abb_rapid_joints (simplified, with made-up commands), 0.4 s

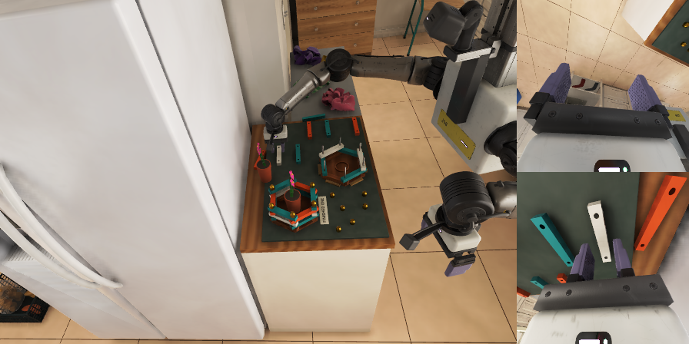R joints 100 26 -124 57 -66 71 127, 682 -268 64, 0 0 -100, 98 -20 0, 33. L joints -12 122 23 97 122 -94 18, 429 475 347, 0 0 -100, 0 -100 0, 94. Torso joints 528. Base. Camera 778 807 1036, 1 -70 -71, -98 15 -15
T_ROB_R: MoveAbsJ [100.0,25.7,-123.6,57.3,-65.5,71.1,126.6], v10, fine, tool0;
T_ROB_R: g_MoveTo 33.0;
T_ROB_L: MoveAbsJ [-12.4,121.5,23.1,96.5,121.5,-94.0,17.5], v10, fine, tool0;
T_ROB_L: g_MoveTo 94.0;
Set_torso [528.1];
Set_base [0.0,0.0,0.0];

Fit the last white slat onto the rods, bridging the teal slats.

T_ROB_R: MoveAbsJ [99.7,25.6,-123.6,57.1,-65.6,70.9,126.5], v10, fine, tool0;
